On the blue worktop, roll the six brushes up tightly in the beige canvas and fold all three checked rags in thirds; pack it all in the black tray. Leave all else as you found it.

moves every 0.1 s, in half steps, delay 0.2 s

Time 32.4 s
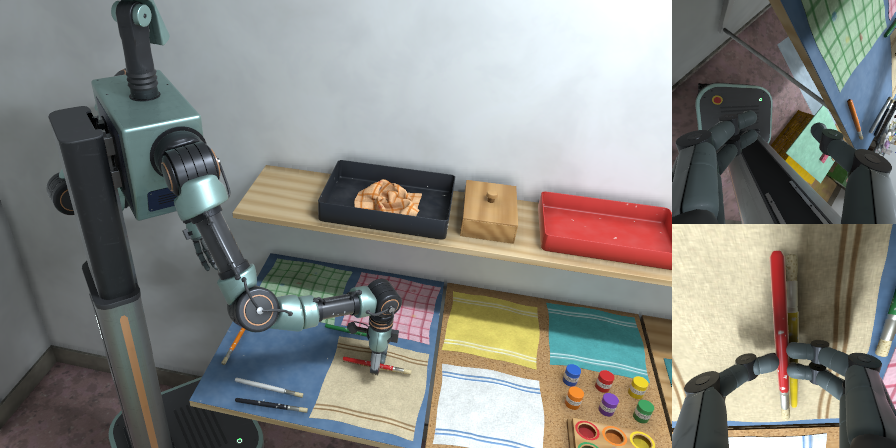C534 R530792518500600500522500597007t500487629i512511630m488510630e457719492 L410783610539583460542445428059t500539646i512462646m488462646e324710593

hold
hold
R497496499
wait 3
R498502501
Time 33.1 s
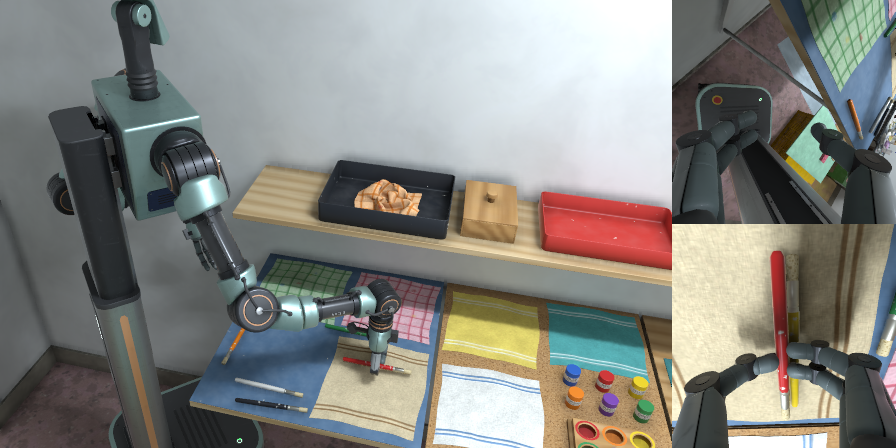C534 R530792518500600500522500597007t500487629i512511630m488510630e457719492 L410783610539583460542445428059t500539646i512462646m488462646e324711593

R498504501
R499502503
R499500503t500502500i500499500
R497498502500502500500t500501500m500499500
Rt500499500i500501500m500501500
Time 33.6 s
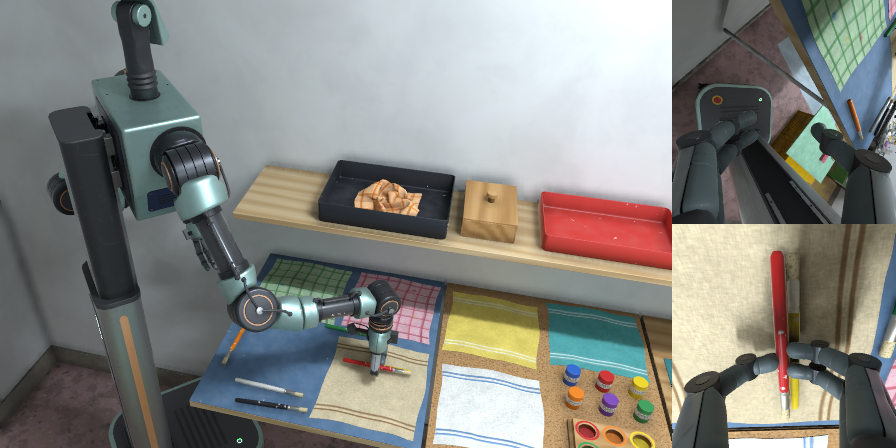C534 R530793518500600500522500597007t500487629i512511630m488510630e457719492 L410783610539583460542445428059t500539646i512462646m488462646e324710593

R498498501t500497500i500502500m500502500
Rt500496500i500504500m500504500
Rt500495500i500506500m500507500
hold
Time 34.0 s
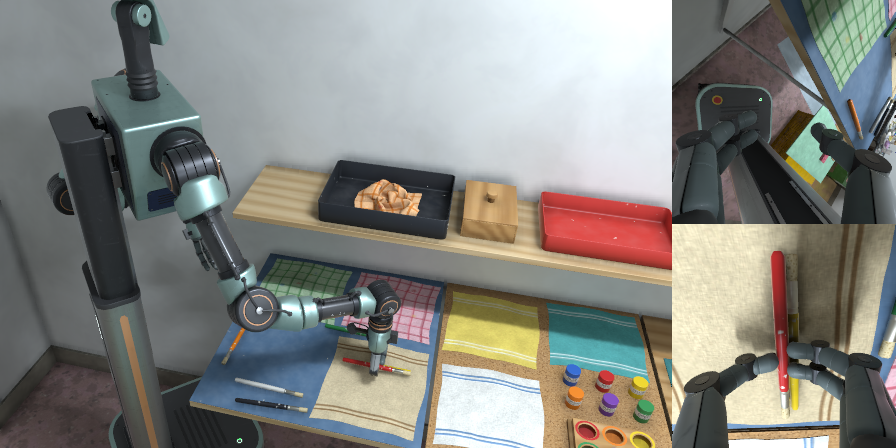C534 R530793518500600500523500597009t500485629i512512630m488511630e457719492 L410783610539583460542445428059t500539646i512462646m488462646e324710593

hold
hold
hold
Ri500501500
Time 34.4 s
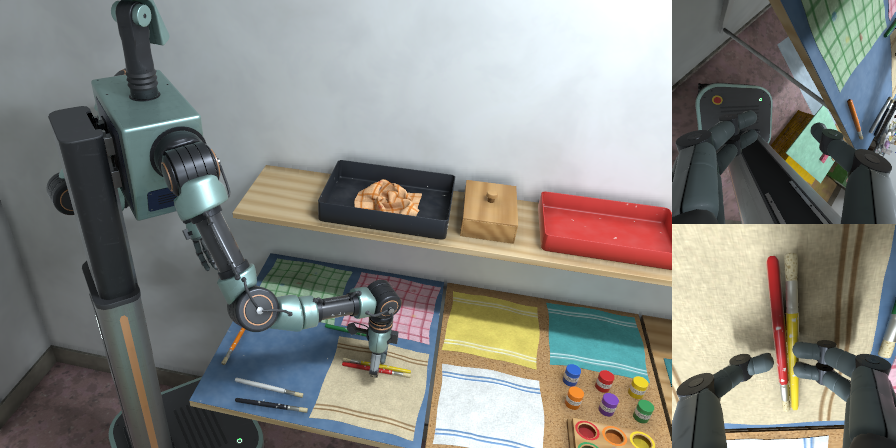C534 R530793518500600500523500597020t500481629i512517630m488518630e457719492 L410783610539583460542445428059t500539646i512462646m488462646e324710593

hold
hold
R497480499t500499500i500502500m500502500
R497466499
R497474499
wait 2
